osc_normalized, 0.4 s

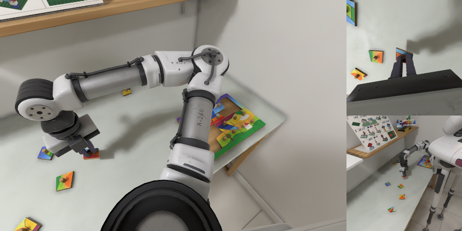R 501 206 73, 1 1 -100, 51 -86 -1, 11. Base. Camera 245 -14 507, 62 -11 -77, -18 -98 0

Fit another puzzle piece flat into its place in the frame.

[0.138, -0.597, -0.002, -0.009, 0.002, 0.170, 1.00, 0.000, 0.000, 0.000]
